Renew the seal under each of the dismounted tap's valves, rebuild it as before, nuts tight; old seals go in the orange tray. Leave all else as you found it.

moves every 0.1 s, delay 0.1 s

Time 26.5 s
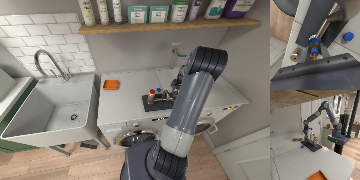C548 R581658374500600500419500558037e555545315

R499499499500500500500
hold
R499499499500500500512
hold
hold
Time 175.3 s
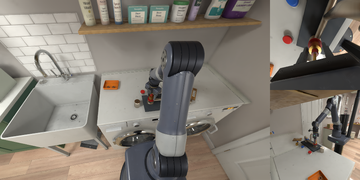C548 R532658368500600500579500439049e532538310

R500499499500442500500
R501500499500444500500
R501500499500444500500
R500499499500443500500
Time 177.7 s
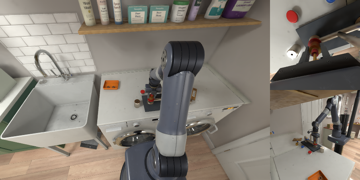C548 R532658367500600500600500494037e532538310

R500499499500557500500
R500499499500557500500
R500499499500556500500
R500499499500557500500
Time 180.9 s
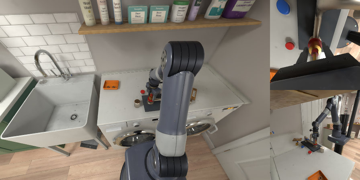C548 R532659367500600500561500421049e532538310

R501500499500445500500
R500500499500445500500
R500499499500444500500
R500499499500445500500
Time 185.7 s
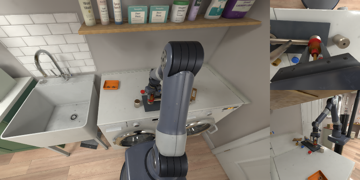C548 R532659367500600500410500456037e532538310

hold
hold
R500500500500504500500
R500500500500505500500
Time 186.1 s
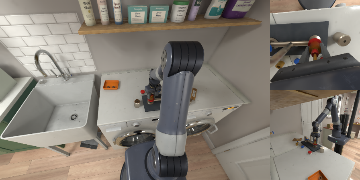C548 R532659367500600500407500463037e532538310

R500500500500506500500
R500500500500506500500
hold
hold
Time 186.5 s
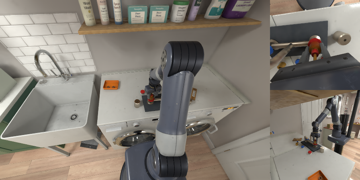C548 R532659367500600500406500467037e532538310

R500500500500503500511
hold
hold
hold
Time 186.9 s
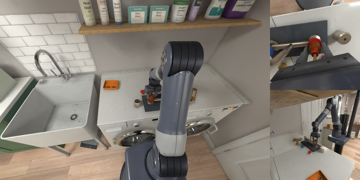C548 R532659368500600500405500469048e532538310

R501497499
R501487499
R501475499
R500465499
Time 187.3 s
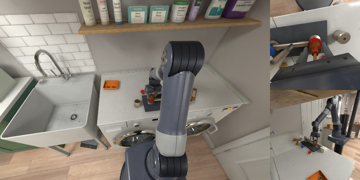C548 R532657367500600500405500470048e532537309

R500461499500499500500
R497464498500493500500
R494472498500484500500
R490487498500474500500
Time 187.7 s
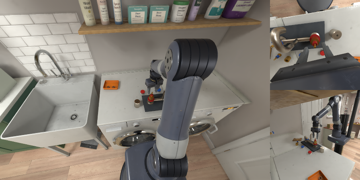C548 R531641367500600500406500466048e531532299

R487500497500465500516
R485508496500457500500
R483511496500453500500
R483513496500451500500
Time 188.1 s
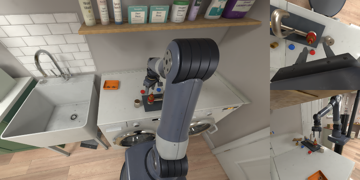C548 R526640366500600500434500425058e530531298

R483513496500451500500
R484514497500451500500
R485515496500450500500
R486515496500451501500
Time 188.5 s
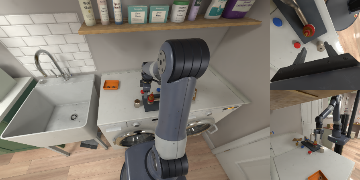C548 R518646365501600500502500400064e527533300

R486515496500451501500
R486516497500451500500
R486516497500451500500
R486516497500450500500
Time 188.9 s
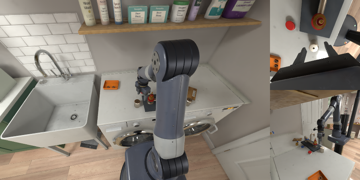C548 R512652364500600500569500428064e523535304

R487516497500452500500
R489515497500458500500
R491512497500465500500
R495507498500477500500
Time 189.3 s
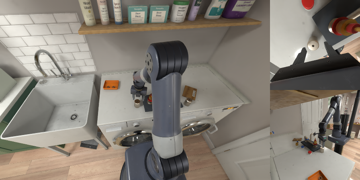C548 R506660362500600500599500490064e520537308

R498503499500488500500
R500501500500495501500
hold
hold
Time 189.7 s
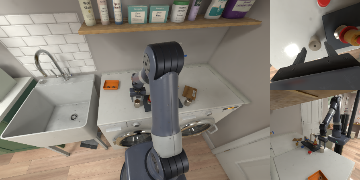C548 R505662362500600500599500514064e519538309

hold
hold
R500507499
R500516499
R500521500
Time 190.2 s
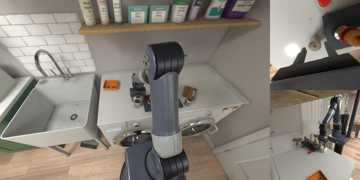C548 R504663362500600500599500513064e519539310

R500521500
R501517499
R501511499
hold
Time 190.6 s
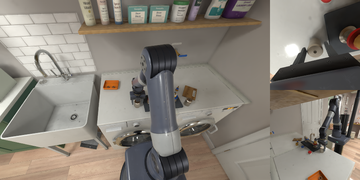C548 R504672362500600500599500513064e517543316

hold
R500499499500500500472
hold
R501500500
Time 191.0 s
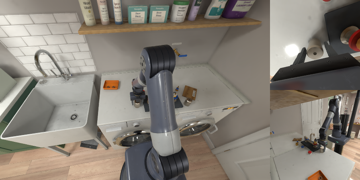C548 R504673362500600500599500513060e517544316

hold
hold
hold
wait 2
R502488499
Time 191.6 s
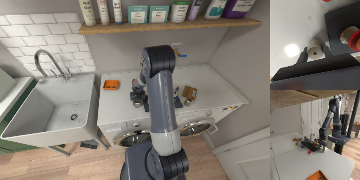C548 R504673362500600500599500513047e517544317

R505476500
R512464502
R519457503
R523454503
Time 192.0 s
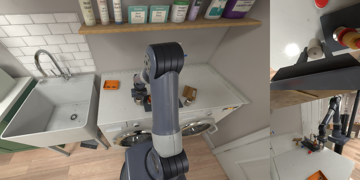C548 R508662363500600500599500513047e520539311

R525455503
R526456504
R527457505
R529462505
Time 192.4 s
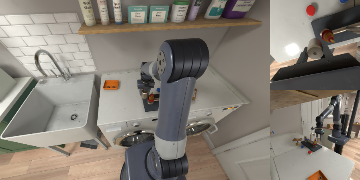C548 R519642365499600500599501513047e526532299

R531469505
R527484504
R519500503
R510506502
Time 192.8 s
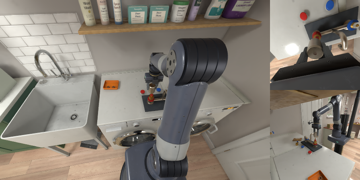C548 R530632367499600500599501513047e531530294

R504506501
R501504500
hold
R500500499
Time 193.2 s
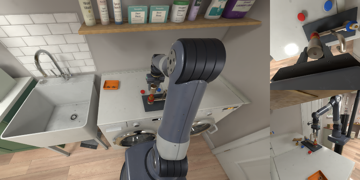C548 R532634367500600500599500513047e532530296

hold
hold
R500508500
R500517500
R500523500
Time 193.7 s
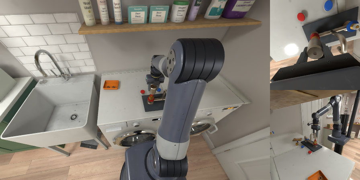C548 R532637368500600500599500513047e532531297

R500523499
R500523499
R501523499
R501523500
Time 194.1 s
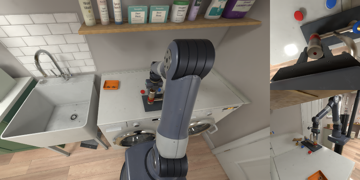C548 R532647367500600500599500513047e532533302

R500521500
R500516499
R500508499
R501503499
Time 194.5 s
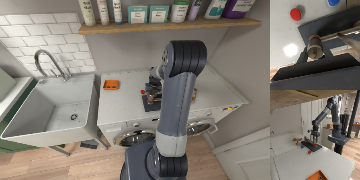C548 R532656367500600500599500513047e532536308

hold
hold
R500500500500500500511
hold
hold
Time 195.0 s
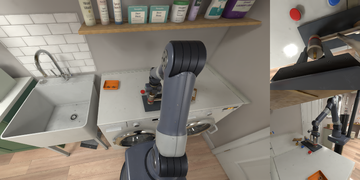C548 R532656367500600500599500513051e532537308

hold
R501493499
R501481499
R500470499
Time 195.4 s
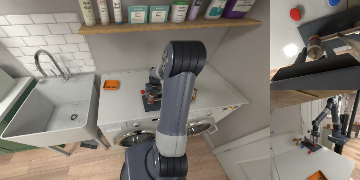C548 R532655367500600500599500513058e532536308

R500463500
R498466504
R494478511
R489495520
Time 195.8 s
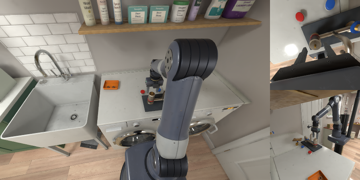C548 R531641368500600500599500513058e532532300

R486514528
R485528532
R485537531
R486541529
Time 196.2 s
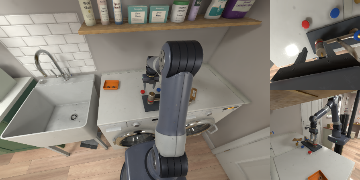C548 R526645380500600499599500513058e529538310

R486542527
R488539524501500500500
R490534520
R492524514
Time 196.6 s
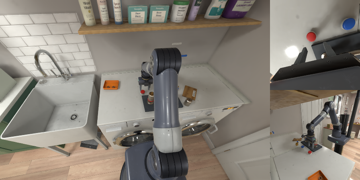C548 R520663392500600499599500513058e526551326

R495513508
R499504503
R501501501
hold
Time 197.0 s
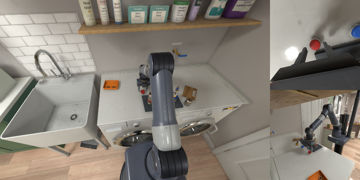C548 R517671396500600500599500513058e524557331

hold
hold
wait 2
R500509499
R500518499
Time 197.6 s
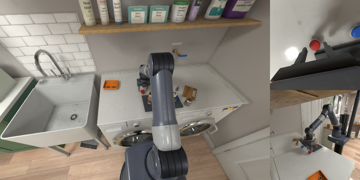C548 R518671396500600500599500513058e524557332

R500519499
R501514499
R501506499
R500501499
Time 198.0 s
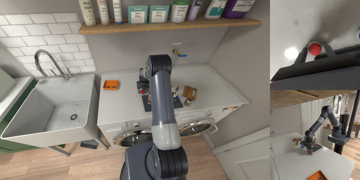C548 R518679396500600500599500513058e524561334

R500499499
R500499499500500500471
hold
hold
hold
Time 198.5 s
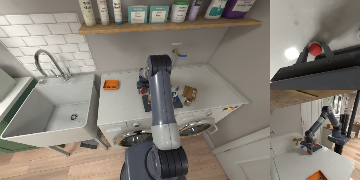C548 R517679396500600500599500513046e524562335

hold
hold
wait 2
R502488497
R503475494
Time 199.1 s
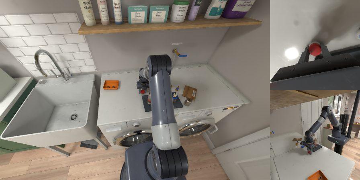C548 R517679396500600500599500513040e524562335

R507463487
R510458480
R513455476
R513455474
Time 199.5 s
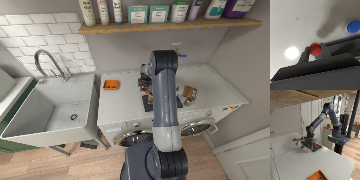C548 R520665391500600500599500513040e526551326

R514456473
R514457472
R515462470
R516469468
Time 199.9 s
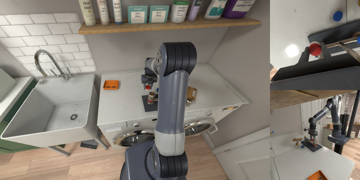C548 R526645380500600500599500513040e529538310

R514485472
R511499480
R506506490
R502506496
